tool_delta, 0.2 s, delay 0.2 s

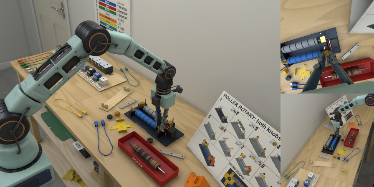R 110 805 950, 0 100 0, 65 0 -76, 17. Base. Camera 888, 1 56 83, 100 -2 0

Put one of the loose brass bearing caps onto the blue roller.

R499500505500500500484 B500500500
